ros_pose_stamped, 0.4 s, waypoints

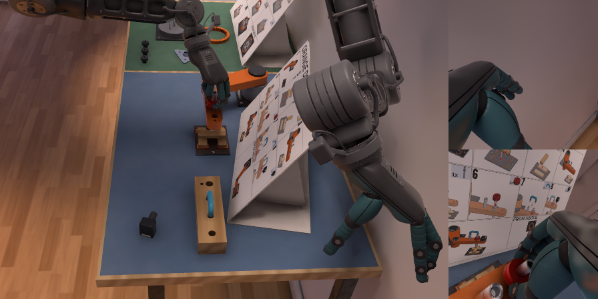R -78 88 898, 0 0 -100, 87 49 0, 28, tips 14 24 124, 25 68 125, 6 67 124, -10 42 56. L 585 240 1116, 26 -9 -96, -37 -93 -1, 96, tips 15 12 123, 21 -106 124, 4 -106 125, -13 -107 122. Camera 957 -28 1628, -75 11 -65, 9 99 7
right_pose: {position: {x: -0.0784, y: 0.0885, z: 0.8976}, orientation: {x: -0.503, y: -0.864, z: 0.000, w: 0.001}}
right_gripper: {position: 0.0280}
right_thumb: {thumb_x: 0.0143, thumb_y: 0.0243, thumb_z: 0.1241}
right_index: {index_x: 0.0245, index_y: 0.0675, index_z: 0.1255}
right_middle: {middle_x: 0.0062, middle_y: 0.0671, middle_z: 0.1244}
right_ring: {ring_x: -0.0098, ring_y: 0.0421, ring_z: 0.0563}
left_pose: {position: {x: 0.5854, y: 0.2397, z: 1.1156}, orientation: {x: 0.972, y: -0.187, z: 0.138, w: 0.021}}
left_gripper: {position: 0.0960}
left_thumb: {thumb_x: 0.0150, thumb_y: 0.0120, thumb_z: 0.1231}
left_index: {index_x: 0.0211, index_y: -0.1056, index_z: 0.1242}
left_middle: {middle_x: 0.0040, middle_y: -0.1062, middle_z: 0.1253}
left_ring: {ring_x: -0.0126, ring_y: -0.1069, ring_z: 0.1215}

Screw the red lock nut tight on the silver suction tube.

right_pose: {position: {x: -0.0774, y: 0.0898, z: 0.8984}, orientation: {x: -0.503, y: -0.864, z: -0.001, w: 0.000}}
right_gripper: {position: 0.0367}
right_thumb: {thumb_x: 0.0138, thumb_y: 0.0190, thumb_z: 0.1242}
right_index: {index_x: 0.0245, index_y: 0.0722, index_z: 0.1255}
right_middle: {middle_x: 0.0062, middle_y: 0.0725, middle_z: 0.1245}
right_ring: {ring_x: -0.0098, ring_y: 0.0414, ring_z: 0.0571}
left_pose: {position: {x: 0.5856, y: 0.2402, z: 1.1158}, orientation: {x: 0.972, y: -0.187, z: 0.138, w: 0.021}}
